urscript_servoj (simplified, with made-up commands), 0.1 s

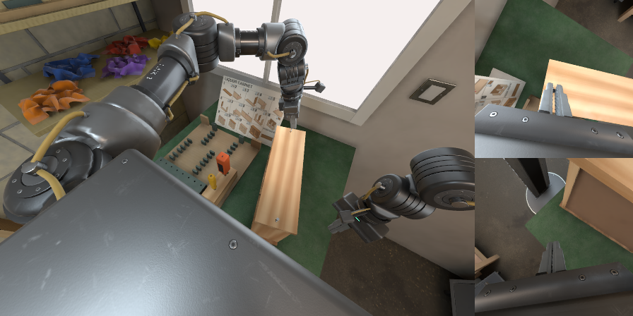R joints 93 28 -104 128 -70 6 37, 354 -149 244, -22 12 -97, 47 88 0, 0. L joints 97 22 -96 80 -70 11 78, 618 115 323, 9 -30 -95, -96 -29 0, 6. Torso joints 876. Base. Head 34 55. Camera 110 41 761, 47 32 -82, 56 -83 0
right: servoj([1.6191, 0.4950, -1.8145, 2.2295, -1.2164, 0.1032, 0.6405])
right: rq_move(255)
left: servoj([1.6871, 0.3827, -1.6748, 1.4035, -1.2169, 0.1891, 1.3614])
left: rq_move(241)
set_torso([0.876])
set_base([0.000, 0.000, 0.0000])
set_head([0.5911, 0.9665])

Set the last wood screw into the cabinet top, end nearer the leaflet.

right: servoj([1.6190, 0.4957, -1.8148, 2.2291, -1.2163, 0.1031, 0.6391])
right: rq_move(243)
left: servoj([1.6713, 0.3828, -1.6788, 1.4009, -1.2061, 0.1776, 1.3552])
left: rq_move(255)
